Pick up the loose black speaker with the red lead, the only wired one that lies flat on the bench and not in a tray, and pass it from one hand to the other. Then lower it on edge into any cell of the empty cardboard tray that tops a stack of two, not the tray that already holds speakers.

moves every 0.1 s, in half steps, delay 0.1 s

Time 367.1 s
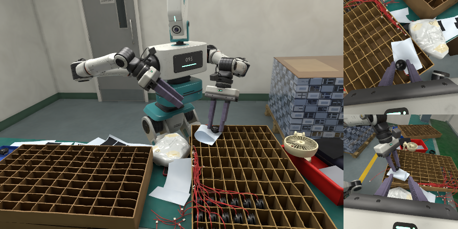C523 R505578453574567491488500401055e396552502 L539611455477591467418500557039e587568542

L500472500500498502500
L498462502501496504500
L498454502504496507500
L498446500505494513500
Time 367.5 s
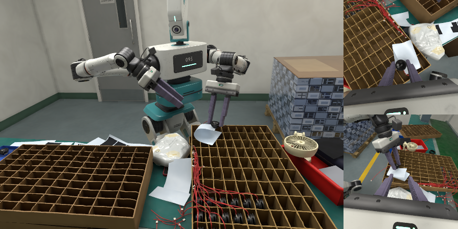C523 R505578453574567491488500401055e396552502 L539603455475591467416497555039e586564542

L496440501506492517500
L496438501508492519500
L496436501508492521500
L496438503508490521500
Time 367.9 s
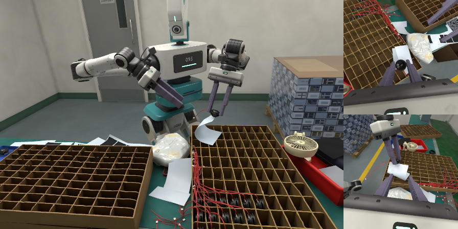C523 R505578453574567491488500401055e396552502 L538589455464588470415481549039e585557541

L497440505509488523500
L499446506510488527500
L504452507512486528500
L506456509512486530500
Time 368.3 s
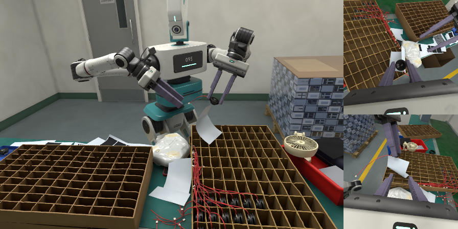C523 R505578453574567491488500401055e396552502 L538577457450582473416462539039e585553542

L504458511513486532500e513510505
L507460513513484532500
L508460511513484532500
L508460511513484532500
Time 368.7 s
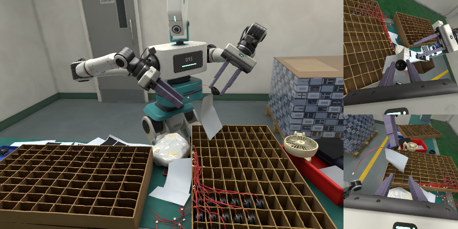C523 R505578453574567491488500401055e396552502 L539568459435571474424439524039e589555543

L506460511513486532500
L506462509512488530500
L508468507512488526500
L505478505508492517500
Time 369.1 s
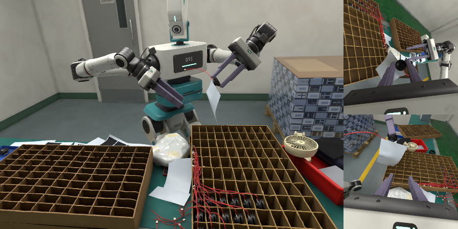C523 R505578453574567491488500401055e396552502 L541560461423558472438422510039e593558545

L501486504504496509500
L500492502501498506500
hold
hold
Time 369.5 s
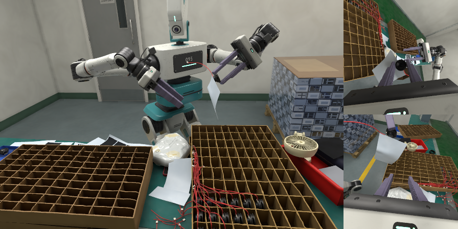C523 R505578453574567491488500401055e396552502 L541558462421554472442419508039e595560545

hold
hold
hold
hold
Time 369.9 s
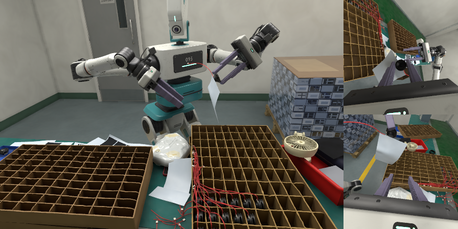C523 R505578453574567491488500401055e396552502 L541558462421554472442419508039e595560545

hold
hold
hold
hold
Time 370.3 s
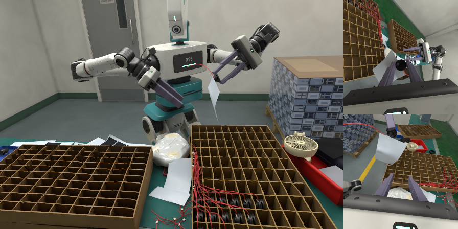C523 R505578453574567491488500401055e396552502 L541558462421554472442419508039e594560545

hold
hold
hold
hold
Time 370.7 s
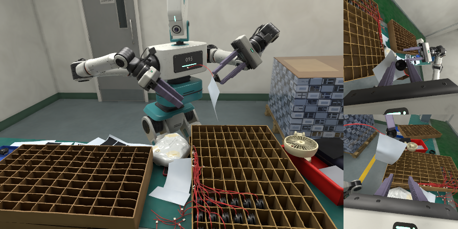C523 R505578453574567491488500401055e396552502 L541558462421554472442419508039e594560545

hold
R502498500500496500500 L496502501
R504496499498490500500 L492502502500502500500
R510494498498482500500 L488502500500506500500
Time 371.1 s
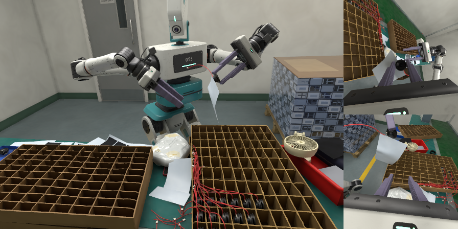C523 R506577453574567493492499400055e397548502 L540558462421554472442419508039e594560545

R514492497496474499500 L482504502500510500500
R518488498494468499500 L476506503500510500500
R520486498494466499503 L470506504500512500500
R520486498493464497500 L470506504500512500500
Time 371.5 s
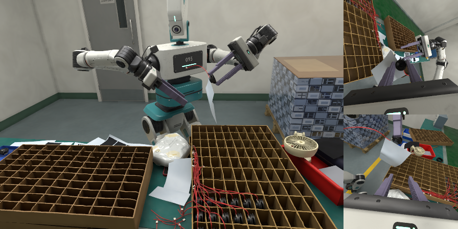C523 R509575452574567507514495401055e404537498 L535559462419554479443419513039e590558543

R520488496493462497500 L472506504500512500500
R520488496493462497500 L477504505500512500500
R520486498494462499504 L478504504500510500500
R518486498494464499500 L484504501500506500500
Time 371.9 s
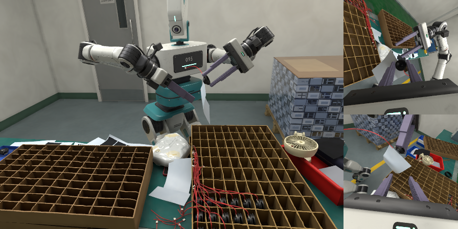C523 R513572452570567526542491410059e416530490 L530561463417554486444419518039e585555541

R520488496493464497500 L490502500500504500500
R518488496493462497500
R518488496494462499500
R518486496494464499500
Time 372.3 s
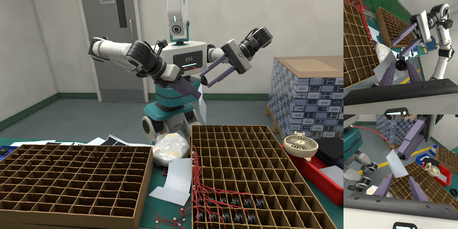C523 R517569451561567541566486426059e431527483 L528561463417554487444419519039e583554541

R517488494493464497500
R513490495494468499500
R511492496494472499500
R510492498496480499500
